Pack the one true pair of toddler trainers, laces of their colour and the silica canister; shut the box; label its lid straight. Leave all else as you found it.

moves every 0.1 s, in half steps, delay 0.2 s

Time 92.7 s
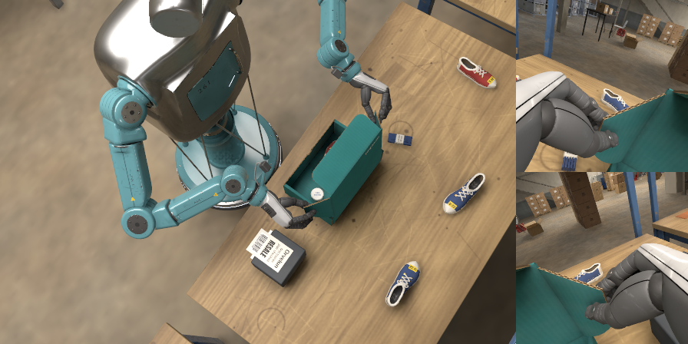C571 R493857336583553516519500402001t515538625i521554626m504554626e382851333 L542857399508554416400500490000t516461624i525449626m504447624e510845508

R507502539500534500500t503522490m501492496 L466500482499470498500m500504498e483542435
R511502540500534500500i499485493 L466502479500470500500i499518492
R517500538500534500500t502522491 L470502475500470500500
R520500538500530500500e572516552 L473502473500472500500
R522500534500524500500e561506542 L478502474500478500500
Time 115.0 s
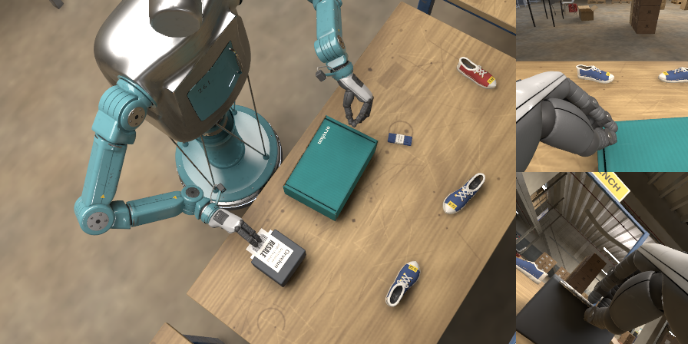C571 R453883321566557451546418466004t515535625i521553626m504553627e349841334 L526863400481577438404500529000t515458624i522449626m505450625e507849507

Rt501507498i500496498m501495498
Rt501511496i499493497m501494498
Rt501514495i499491496m500494497 Li499503499
Rm500493497
R502500499
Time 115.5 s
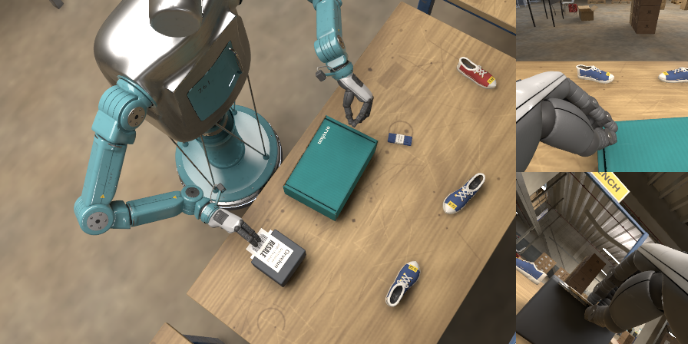C571 R453883321566557451546418466000t515538624i521552625m504552626e349841334 L526863400481577438404500529000t515458624i522449626m505450625e507849507

R503482497t502510497
R505462496
R507446496
R506442498
R498444501
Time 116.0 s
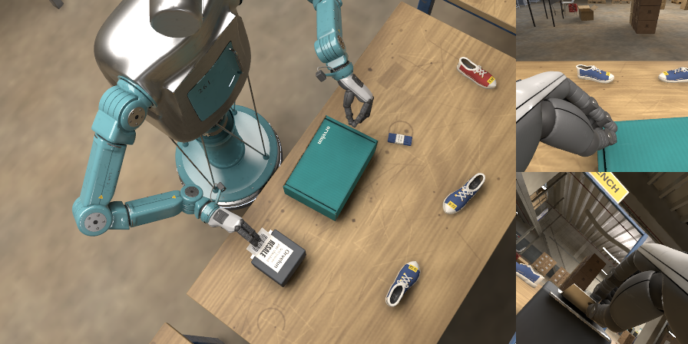C571 R454876320566557451546418466000t515539623i520550625m504550625e348838332 L526863400481577438404500529000t515458624i521449626m505450625e507849507

R491444505
R484446512
R486450517e491466489
R514458525499502496500e513502494
R549466534499502493500
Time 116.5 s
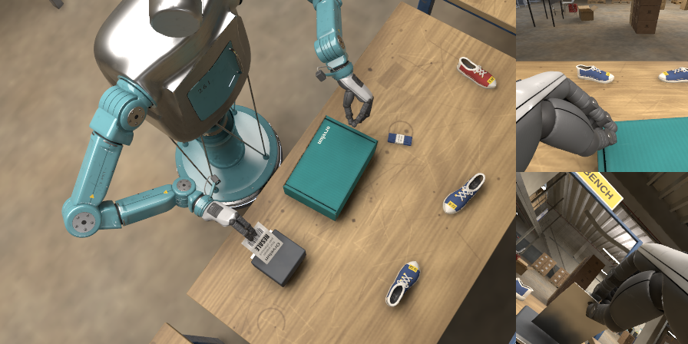C571 R452862322566558451546418466000t515539623i520550625m504550625e345829329 L526863400481577438404500529000t515458624i521449626m505450625e507849507

R577476542501500492500
R590480546501500492500
R593482549502498496500
R590480554502496499500e597562519
R587478560503494500500t500510497e597548519 Li500502499
